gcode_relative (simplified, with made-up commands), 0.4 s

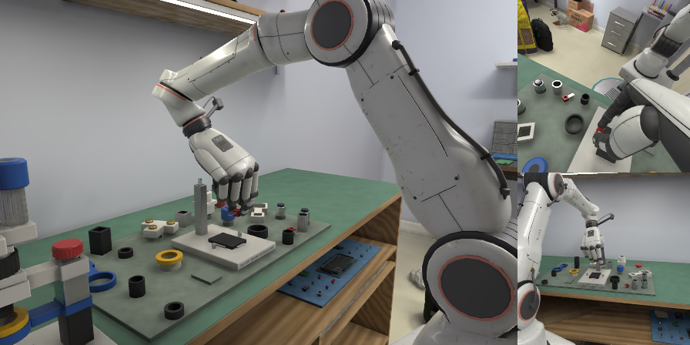R 584 32 103, 21 -19 -96, -93 -34 -14, 1, tips 22 51 176, 23 83 178, 10 64 89, -15 61 79, -31 60 72. Base. Camera -117 462 359, 80 -56 -21, -57 -82 1

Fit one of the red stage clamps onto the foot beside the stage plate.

G91 G1 X-3.0 Y-4.4 Z-31.2 A0.0 B-0.3 C-1.6 S0.0
